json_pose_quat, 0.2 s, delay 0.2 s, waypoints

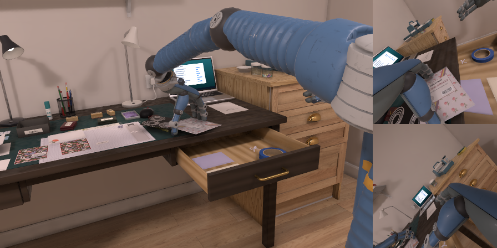R 660 -232 898, 58 80 -15, 81 -59 -1, 154, tips 26 -17 196, 37 167 199, 7 168 200, -22 168 194. L 905 213 781, 1 -2 -100, -48 88 -3, 154, tips 27 27 189, 37 -174 193, 7 -179 192, -21 -182 185. Camera -235 701 1201, 88 -36 -32, -40 -91 -6
{"right": {"position": [0.660, -0.232, 0.898], "rotation": [0.299, -0.677, -0.340, -0.580], "gripper": 0.154, "thumb": [0.026, -0.017, 0.196], "index": [0.037, 0.167, 0.199], "middle": [0.007, 0.168, 0.200], "ring": [-0.022, 0.168, 0.194]}, "left": {"position": [0.905, 0.213, 0.781], "rotation": [0.003, -0.248, 0.969, -0.013], "gripper": 0.154, "thumb": [0.027, 0.027, 0.189], "index": [0.037, -0.174, 0.193], "middle": [0.007, -0.179, 0.192], "ring": [-0.021, -0.182, 0.185]}}

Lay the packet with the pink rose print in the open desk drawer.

{"right": {"rotation": [0.298, -0.677, -0.340, -0.581]}, "left": {"position": [0.905, 0.213, 0.783], "rotation": [0.002, -0.248, 0.969, -0.004], "thumb": [0.027, 0.024, 0.190], "index": [0.037, -0.172, 0.194], "middle": [0.007, -0.175, 0.194], "ring": [-0.022, -0.182, 0.185]}}
